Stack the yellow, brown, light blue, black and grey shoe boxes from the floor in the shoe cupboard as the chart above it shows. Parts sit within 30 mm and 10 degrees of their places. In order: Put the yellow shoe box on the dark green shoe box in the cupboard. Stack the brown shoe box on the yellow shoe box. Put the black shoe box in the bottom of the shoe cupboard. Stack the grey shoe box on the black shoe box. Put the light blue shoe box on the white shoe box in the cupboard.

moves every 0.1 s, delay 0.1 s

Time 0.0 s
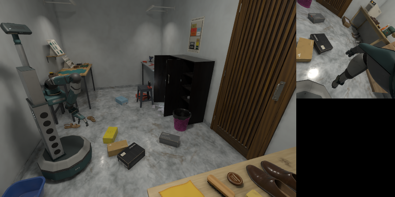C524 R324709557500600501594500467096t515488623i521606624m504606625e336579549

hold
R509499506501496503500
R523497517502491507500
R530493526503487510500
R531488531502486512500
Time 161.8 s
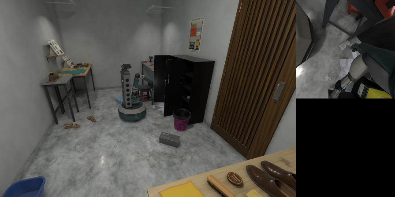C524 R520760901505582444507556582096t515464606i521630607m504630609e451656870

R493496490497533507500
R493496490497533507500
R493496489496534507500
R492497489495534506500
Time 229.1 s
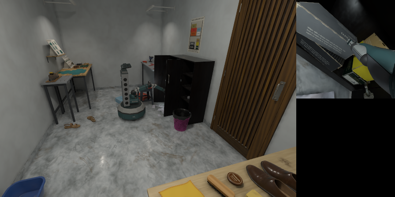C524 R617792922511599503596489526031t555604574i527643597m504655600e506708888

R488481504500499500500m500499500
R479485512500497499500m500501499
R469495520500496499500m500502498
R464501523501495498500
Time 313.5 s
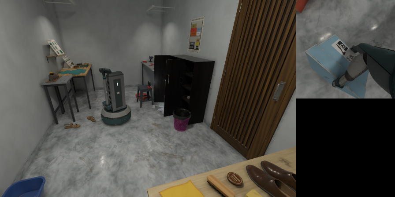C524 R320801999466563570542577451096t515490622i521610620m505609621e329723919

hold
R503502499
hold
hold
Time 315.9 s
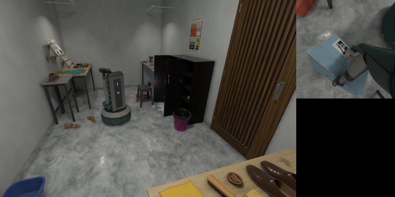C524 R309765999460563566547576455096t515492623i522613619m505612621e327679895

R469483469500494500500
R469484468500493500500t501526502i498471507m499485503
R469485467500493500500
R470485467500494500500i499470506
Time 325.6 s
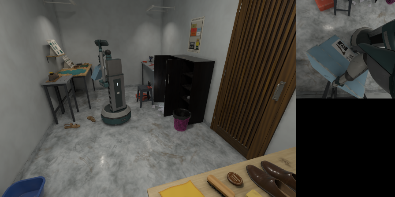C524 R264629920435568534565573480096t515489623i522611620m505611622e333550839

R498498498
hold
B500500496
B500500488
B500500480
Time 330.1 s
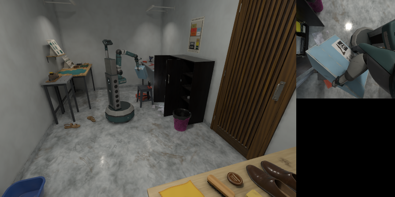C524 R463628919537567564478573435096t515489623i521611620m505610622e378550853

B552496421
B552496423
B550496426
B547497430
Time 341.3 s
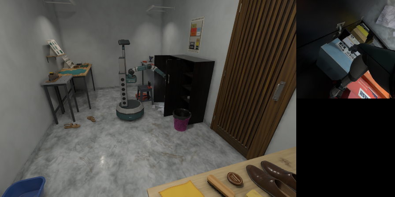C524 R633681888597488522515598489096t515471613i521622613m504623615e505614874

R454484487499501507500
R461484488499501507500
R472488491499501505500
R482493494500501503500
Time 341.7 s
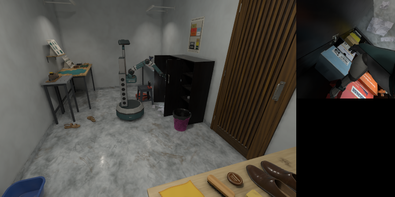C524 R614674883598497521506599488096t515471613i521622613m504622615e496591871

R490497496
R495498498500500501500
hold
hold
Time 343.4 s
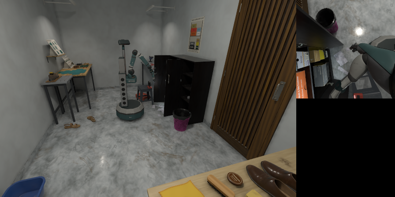C524 R536664874561559553486574434096t515464607i521630607m504630608e442552864

R481494500489469510500
R486494500490468510500
R488496501491468509500
R489496501493469508500
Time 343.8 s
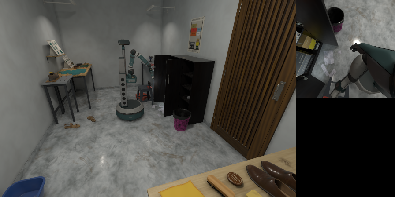C524 R525662873524576561510560421096t515464607i521630607m504630608e437551863

R488496501494469508500
R488496502495468509500
R489496502496467509500
R489496502497468508500
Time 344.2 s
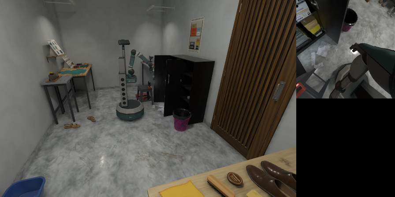C524 R519661874487582555539556427096t515464607i521630607m504630608e438551863

R488497502498468508500
R488497503499468508500
R489497503500467508500
R489497502500467508500
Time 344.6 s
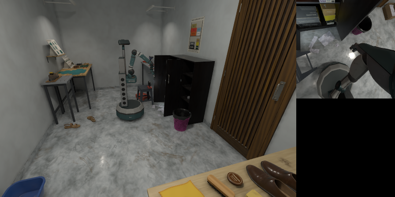C524 R512659874454580538563560450096t515464607i521630607m504630608e441552863

R488498502501468508500
R488497502502468508500
R487497502503468508500
R488498502503470508500
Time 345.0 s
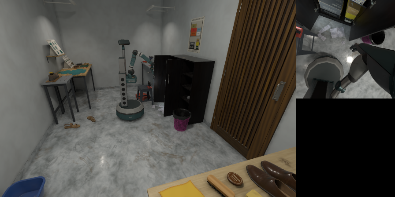C524 R506658874433573510572568485096t515464607i521630607m504630608e445553864

R492499501502481505500
hold
hold
hold
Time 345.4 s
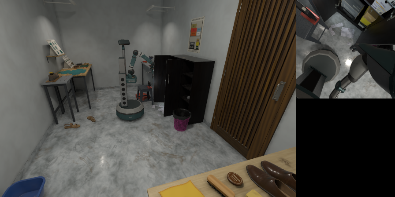C524 R503657874427568492568573508096t515464607i521630607m504630608e446553865

hold
hold
hold
hold
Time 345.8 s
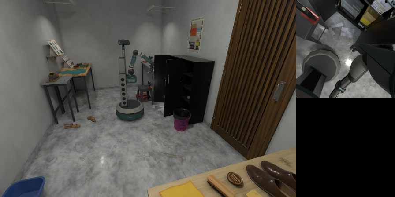C524 R503657874427568492568573507096t515464607i521630607m504630608e446553865

hold
hold
hold
hold
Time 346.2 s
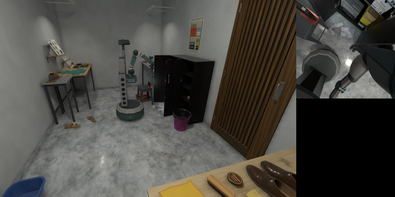C524 R503657874427568492568573507096t515464607i521630607m504630608e447553865

done
